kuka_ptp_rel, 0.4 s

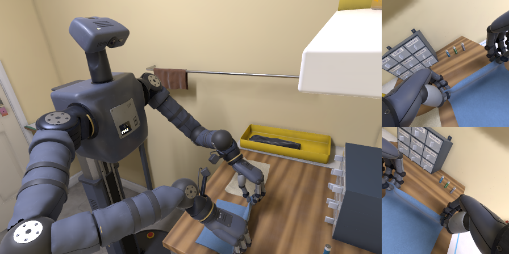R joints 72 51 -89 110 37 -56 76, 569 -166 197, 8 16 -98, 100 2 9, 0, tips 17 43 123, 21 59 126, 4 56 125, -12 51 122, -27 53 109. L joints 38 12 -45 101 15 -81 45, 576 2 198, 7 -17 -98, -99 12 -9, 0, tips 16 -43 123, 21 -59 126, 4 -57 126, -12 -51 122, -27 -53 109. Torso joints 757. Base. Camera 670 -590 768, -40 81 -44, 91 41 -8

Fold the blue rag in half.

R: PTP_REL {A1 -2.00, A2 3.39, A3 -0.69, A4 7.78, A5 -10.61, A6 -1.53, A7 8.19}
R: SET_thumb({thumb_x -0.2, thumb_y 0.9, thumb_z -0.5})
L: PTP_REL {A1 -4.30, A2 2.18, A3 -0.91, A4 7.72, A5 -5.85, A6 1.36, A7 3.44}
L: GRIP(0.0)
